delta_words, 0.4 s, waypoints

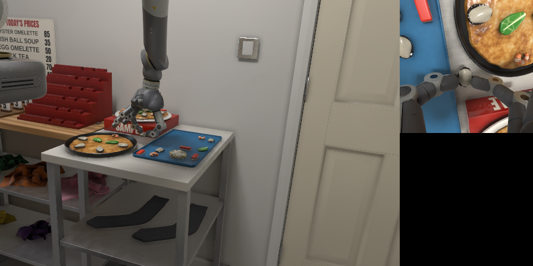R -188 334 1120, -14 99 7, -89 -15 43, 17, tips 0 -24 158, 30 113 166, 0 17 160, -30 113 166. Base. Camera 379, 2 27 96, 100 -6 0

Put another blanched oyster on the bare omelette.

R left 67 down 8 away 1 tipaway 1 cw 15 tipleft 2 close 15t500503499i500500500m500497498r500501500 B500500500
